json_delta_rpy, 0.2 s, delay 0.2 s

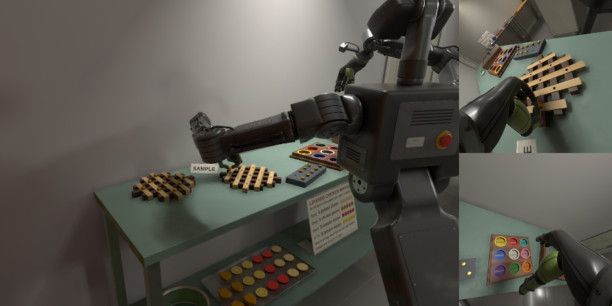R 463 -103 328, 1 0 -100, 100 0 1, 96, tips 15 -12 123, 21 106 124, 4 106 125, -13 107 122, -28 104 102. L 431 389 37, 2 -4 -100, 10 99 -4, 2, tips 18 -34 106, 18 -57 109, 6 -46 62, -10 -44 55, -22 -42 50. Base. Camera -663 638 484, 92 -21 -32, -22 -98 0

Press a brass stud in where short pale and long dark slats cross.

{"left": {"position": {"x": 0.1, "y": 0.0, "z": -0.8}, "rotation": {"roll": 0.0, "pitch": 0.4, "yaw": 0.0}, "grip": 0.00}}
